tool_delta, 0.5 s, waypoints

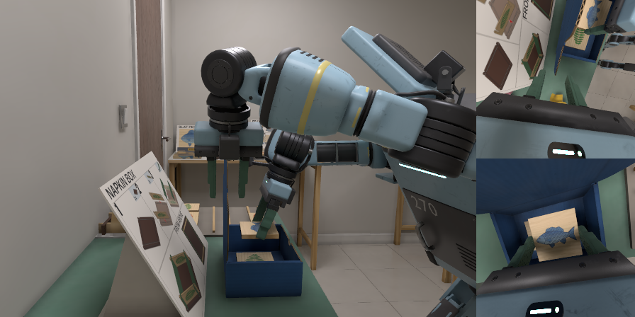R 55 282 785, -35 94 -1, -5 0 100, 84. L -17 148 598, -2 97 25, 100 0 6, 40. Base. Camera 387, 0 15 99, 100 -1 0

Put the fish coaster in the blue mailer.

R480481561500500500490 L500500500 B500500500
